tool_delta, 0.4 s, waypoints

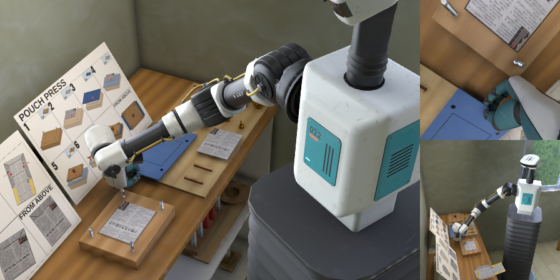R -229 1188 1308, 38 52 77, -23 86 -46, 0, tips 15 40 123, 24 53 125, 6 54 125, -10 41 58, -22 41 52. Base. Camera 2001, -1 63 77, 100 1 0

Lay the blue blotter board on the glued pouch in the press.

R500489493520500499500t505532482i494481491m499483490r500501499l500501498 B500500500
